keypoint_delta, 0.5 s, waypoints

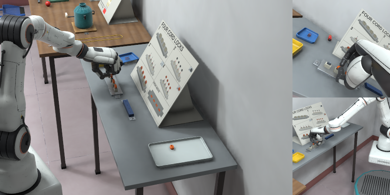R -139 1039 1766, 26 96 11, 93 -28 25, 0, tips 24 54 154, 26 78 156, 9 63 94, -14 60 84, -31 58 76. Base. Camera 1077, 1 55 84, 100 -1 0

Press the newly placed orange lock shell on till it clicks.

R506500502489502497489504497t500502499i500498499m500500500r500499500l500499501 B500500500
